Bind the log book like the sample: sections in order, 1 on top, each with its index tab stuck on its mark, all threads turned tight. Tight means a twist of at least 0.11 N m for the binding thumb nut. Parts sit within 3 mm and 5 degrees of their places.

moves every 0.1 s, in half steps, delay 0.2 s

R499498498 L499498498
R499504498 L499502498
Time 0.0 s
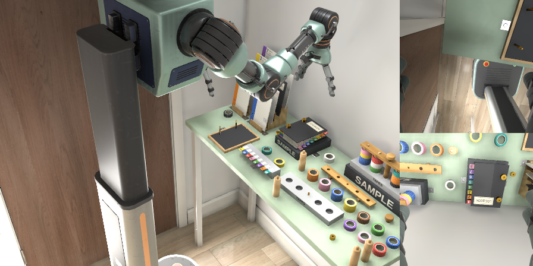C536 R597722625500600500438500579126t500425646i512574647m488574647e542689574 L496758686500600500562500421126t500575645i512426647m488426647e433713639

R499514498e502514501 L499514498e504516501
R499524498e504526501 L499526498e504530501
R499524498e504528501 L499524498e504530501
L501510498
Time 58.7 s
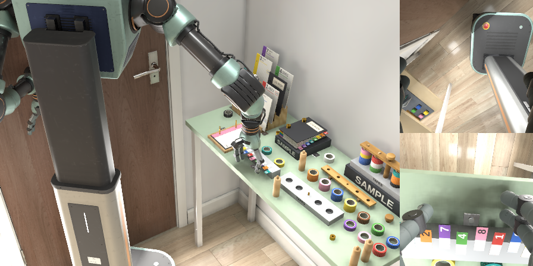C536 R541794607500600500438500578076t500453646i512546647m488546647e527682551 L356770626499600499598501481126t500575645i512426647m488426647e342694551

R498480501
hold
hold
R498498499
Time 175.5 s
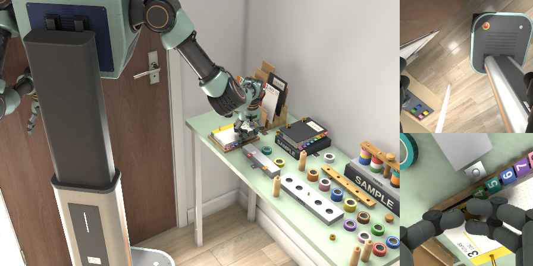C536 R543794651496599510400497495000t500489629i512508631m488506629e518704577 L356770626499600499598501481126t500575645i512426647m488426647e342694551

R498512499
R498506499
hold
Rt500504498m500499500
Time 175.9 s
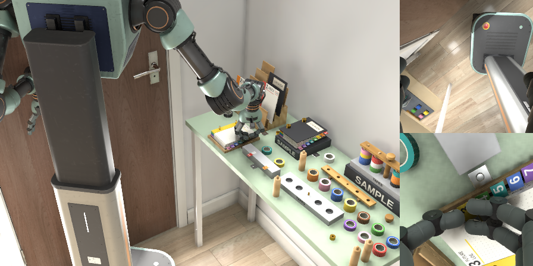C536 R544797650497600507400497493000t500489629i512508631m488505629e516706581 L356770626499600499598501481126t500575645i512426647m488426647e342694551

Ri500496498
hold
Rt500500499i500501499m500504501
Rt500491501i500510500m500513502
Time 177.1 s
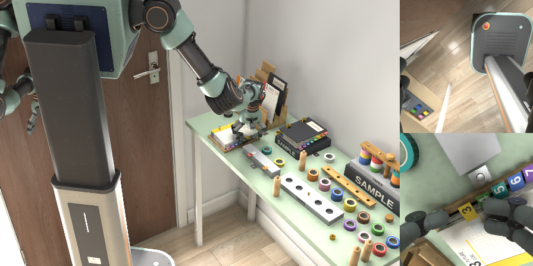C536 R544798650497600507400497493035t500473630i512524630m488527629e516706581 L356770626499600499598501481126t500575645i512426647m488426647e342694551

R498488499m500503503
R498476499m500501503
R498470499i500499500m500497501
R498470499m500493499
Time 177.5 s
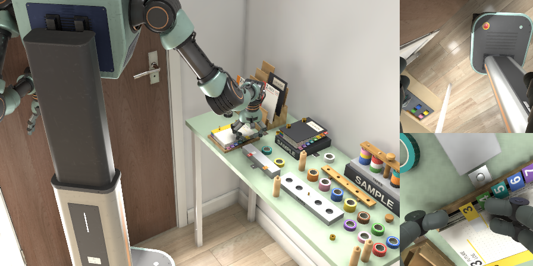C536 R544797650496600507400497493039t500473629i512526631m488532631e516705580 L356770626499600499598501481126t500575645i512426647m488426647e342694551

R498480499
Rm500495499
hold
hold
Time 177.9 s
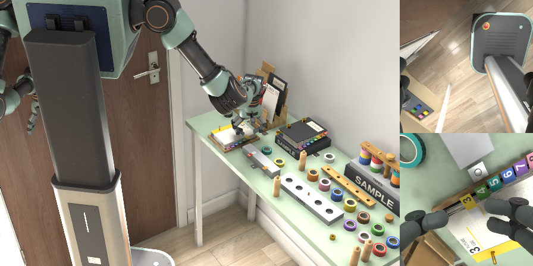C536 R544791650497600507400497493036t500473629i512525630m488528631e519703578 L356770626499600499598501481126t500575645i512426647m488426647e342694551

R496492507505504495500t500492503i500510504m500509504
R491486516512510493500t500489509i500518515m500518515
R489476526522516489500t500476516i500524515m500523515
R485470533529520485500t500472513i500523510m500523510
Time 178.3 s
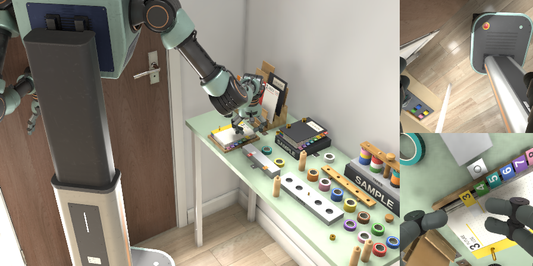C536 R544791651499600509400499495041t500470631i512529633m488529633e519703577 L356770626499600499598501481126t500575645i512426647m488426647e342694551

R484466537532522482500t500473508i500525504m500525504
R481466540532524482500t500481502m500519501
R480464544534524482500t500489499
R480466542533522484500t500495499
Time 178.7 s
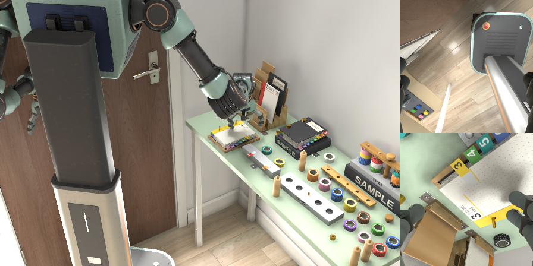C536 R541784659513595529401510511102t500439647i512559647m488559647e518702570 L356770626499600499598501481126t500575645i512426647m488426647e342694551

R482466543534524482500
R482466543534524482500i500501500
R482466543534524482500
R482468543532524482500
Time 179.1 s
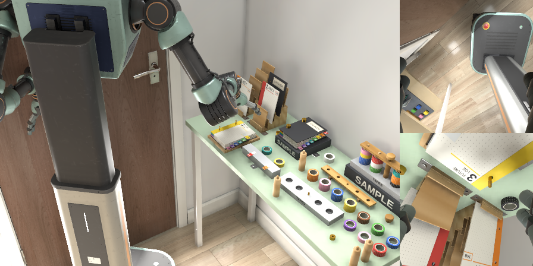C536 R538777669530583547406517531117t500432646i512566647m488566647e511706566 L356770626499600499598501481126t500575645i512426647m488426647e342694551

R482468543532524482500
R482468545534524482500
R484468543532524482500
R484468543532524482500
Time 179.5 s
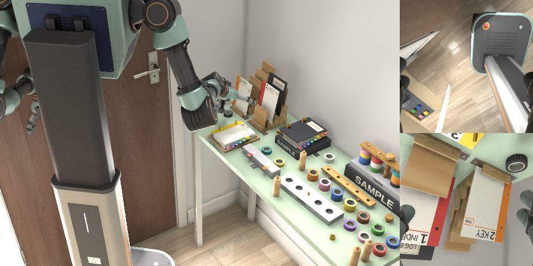C536 R535770678549566558416518551118t500432646i512567647m488567647e497713568 L356770626499600499598501481126t500575645i512426647m488426647e342694551

R484468545532524480500
R484468545534524480500
R484468543532524482500
R484468543532524482500
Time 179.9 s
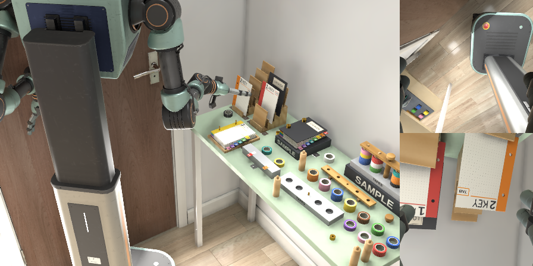C536 R532763688567544560429514569118t500432646i512567647m488567647e481718575 L356770626499600499598501481126t500575645i512426647m488426647e342694551

R491476547532524482500
R503490551529520483500
R524514550522514489500
R542538543512506495500
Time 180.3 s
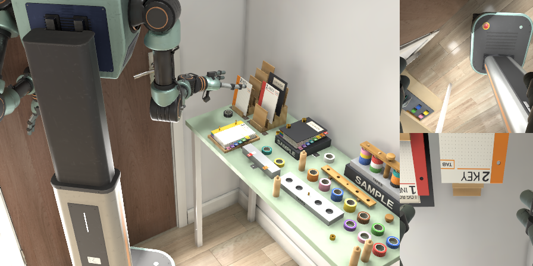C536 R529758698581521555443504582118t500432646i512567647m488567647e470720589 L356770626499600499598501481126t500575645i512426647m488426647e342694551

R549548532505502497500
R546546523
R533534517
R518522509
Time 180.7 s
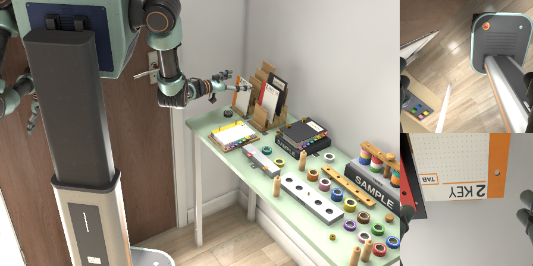C536 R538765706584513552447500585118t500432646i512567647m488567647e475718606 L356770627499600499598501481126t500575645i512426647m488426647e342694551

R507512504
hold
hold
hold
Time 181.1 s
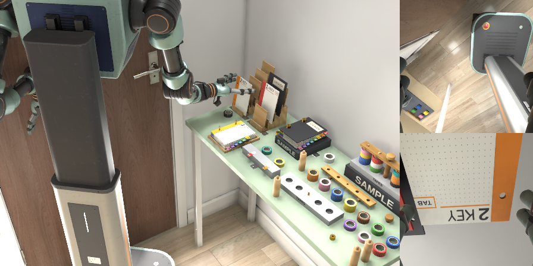C536 R542769709584513552447500585118t500432646i512567647m488567647e479715615 L356770627499600499598501481126t500575645i512426647m488426647e342694551

hold
hold
R499500496
hold
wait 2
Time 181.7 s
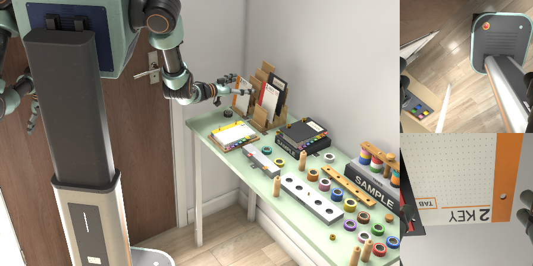C536 R542770708584513552447500585118t500432646i512567647m488567647e479715615 L356770627499600499598501481126t500575645i512426647m488426647e342694551

R501496498499500502500t500509500i500492500m500492500
R501494498t500513500i500488500m500488500
Ri500488500m500489500
Rt500500501i500500501m500500501
Rt500504501i500499501m500498501
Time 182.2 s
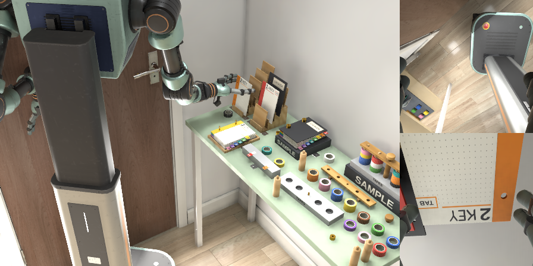C536 R542769708584514552447500585105t500439646i512561647m488561647e479716614 L356770627499600499598501481126t500575645i512426647m488426647e342694551

Rt500511502i500494502m500493502
Rt500512501i500491501m500491501
Rt500513501i500489501m500488501
Ri500489501
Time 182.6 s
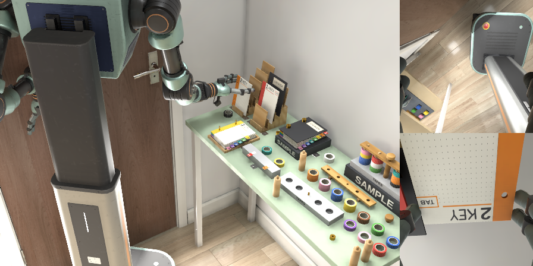C536 R542769708584514552447500585102t500441646i512560647m488559647e479716614 L356770627499600499598501481126t500575645i512426647m488426647e342694551

R501494498
R501476498t500513501
R501456498499500502500
R496446493493502511500
R489444489488500520500
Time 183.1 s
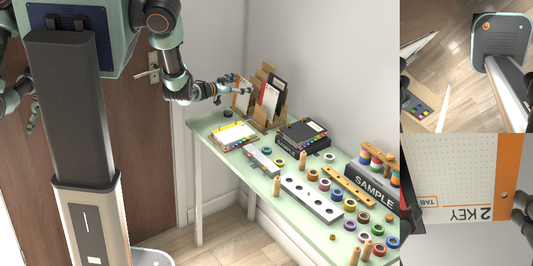C536 R542768708584514552447500585100t500441646i512558647m488558647e478716612 L356770627499600499598501481126t500575645i512426647m488426647e342694551

R481450485485500525500
R478460482481500532500
R478476475477500537500
R487498463474500541500
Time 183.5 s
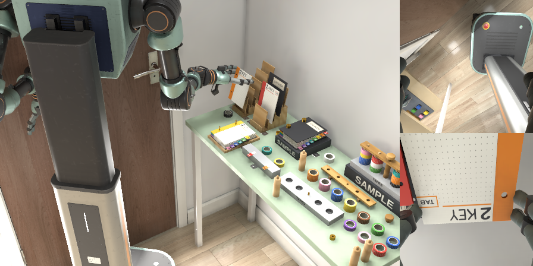C536 R540757706582528550448500585100t500441646i512558647m488558647e477719602 L356770626499600499598501481126t500575645i512426647m488426647e342694551

R497518451474500543500
R506530441473498545500
R509536438473500545500
R511538437473500545500
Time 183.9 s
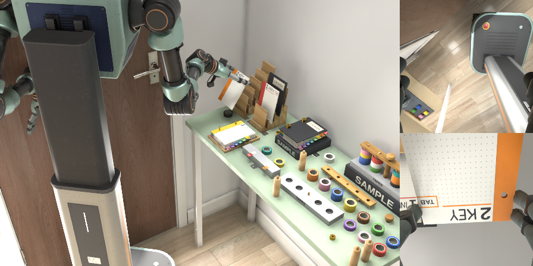C536 R537757699569559542448500585100t500441646i512558647m488558647e482719596 L356770627499600499598501481126t500575645i512426647m488426647e342694551

R511540437475500545500
R511540437475500545500
R511540437473502545500
R511540437471500546500
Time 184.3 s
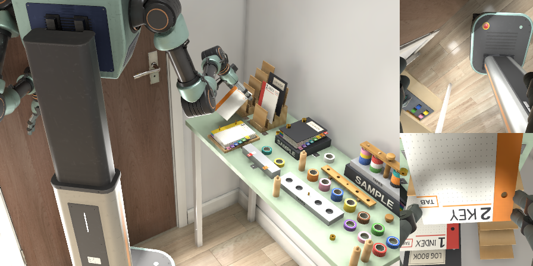C536 R538766685545584529447499585100t500441646i512558647m488558647e498715590 L356770626499600499598501481126t500575645i512426647m488426647e341694551

R510540441473500545500
R511546445476500541500
R509550453480502534500
R503550474488502520500
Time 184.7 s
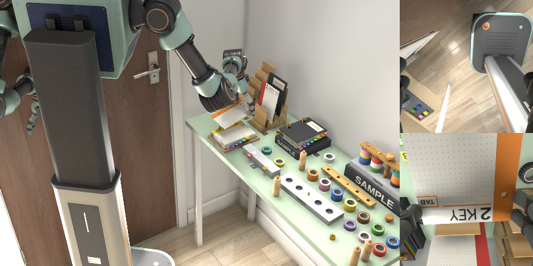C536 R540775671516598511448499585100t500441646i512558647m488558647e512709589 L356770626499600499598501481126t500575645i512426647m488426647e341694551

R496542491496500507500
R494524498
hold
hold
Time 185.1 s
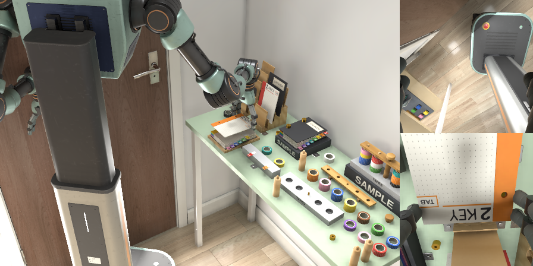C536 R541786665499600501449499586100t500441646i512558647m488558647e514708592 L356770626499600499598501481126t500575645i512426647m488426647e342694551

hold
hold
hold
hold
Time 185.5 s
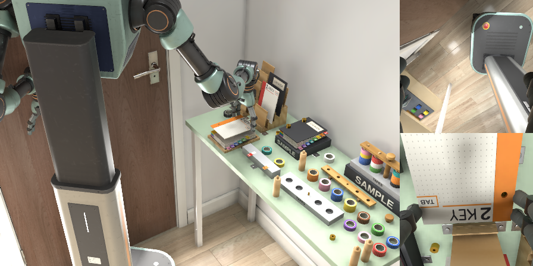C536 R541787665499600501448499586100t500441646i512558647m488558647e513708593 L356770626499600499598501481126t500575645i512426647m488426647e342694551

R498496501
hold
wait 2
R501504502
R505508505
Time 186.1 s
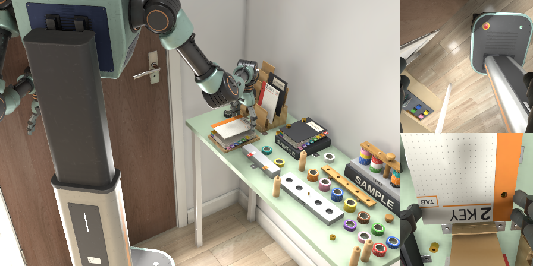C536 R541786665500600501448499586100t500441646i512558647m488558647e513708593 L356770626499600499598501481126t500575645i512426647m488426647e342694551

R503512505498500499500
R501512502
R500514500
R499514498
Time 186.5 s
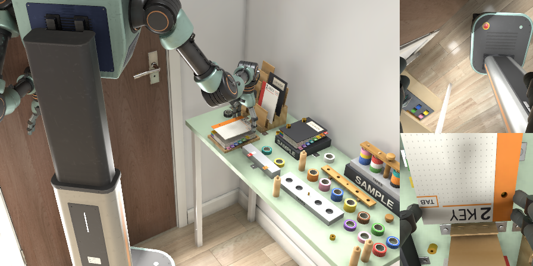C536 R542789666500600500448499586100t500441646i512558647m488558647e513708595 L356770626499600499598501481126t500575645i512426647m488426647e342694551

R499518498
R498518499
hold
R498502499
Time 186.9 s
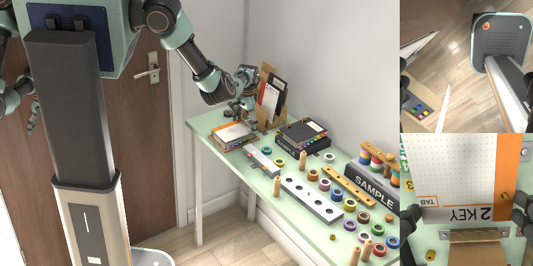C536 R542793666500600500449500586100t500441646i512558647m488558647e511709597 L356770626499600499598501481126t500575645i512426647m488426647e342694551

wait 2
Rt500510501i500492501m500492501
Rt500503500i500497500m500497500
Rt500499500i500501500m500501500
Rt500498500i500502500m500502500
Rt500497500i500504500m500503500
Rt500496500i500504500m500504500
